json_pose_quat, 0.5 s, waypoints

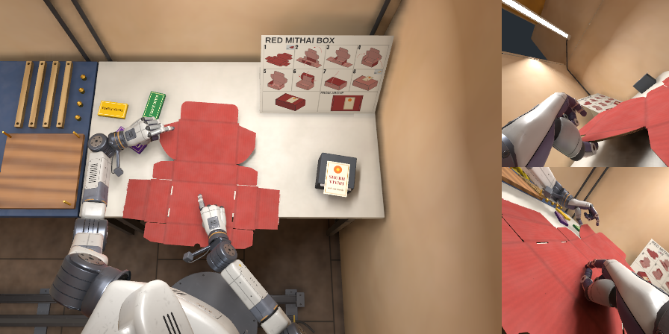R 380 122 785, 28 23 -93, 71 61 37, 0, tips 33 79 94, 28 112 120, 5 40 64, -10 37 58, -22 38 54. L 556 362 878, 64 -60 -49, -26 43 -87, 33, tips 14 -14 124, 15 -80 125, 6 -44 75, -10 -40 66, -22 -39 60. Base. Camera 201 -120 2188, 27 12 -96, 43 -90 0
{"right": {"position": [0.380, 0.122, 0.785], "rotation": [0.081, 0.411, 0.892, 0.169], "gripper": 0.000, "thumb": [0.033, 0.079, 0.094], "index": [0.028, 0.112, 0.120], "middle": [0.005, 0.040, 0.064], "ring": [-0.010, 0.037, 0.058], "little": [-0.022, 0.038, 0.054]}, "left": {"position": [0.556, 0.362, 0.878], "rotation": [0.235, -0.287, 0.812, -0.450], "gripper": 0.033, "thumb": [0.014, -0.014, 0.124], "index": [0.015, -0.080, 0.125], "middle": [0.006, -0.044, 0.075], "ring": [-0.010, -0.040, 0.066], "little": [-0.022, -0.039, 0.060]}, "base": [0.000, 0.000, 0.000]}

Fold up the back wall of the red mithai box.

{"right": {"position": [0.380, 0.121, 0.772], "rotation": [0.078, 0.412, 0.896, 0.147], "thumb": [0.032, 0.076, 0.096], "index": [0.029, 0.100, 0.125], "little": [-0.022, 0.037, 0.054]}, "left": {"position": [0.566, 0.346, 0.869], "rotation": [0.229, -0.277, 0.816, -0.452], "gripper": 0.032, "thumb": [0.016, -0.016, 0.124], "little": [-0.021, -0.039, 0.059]}}
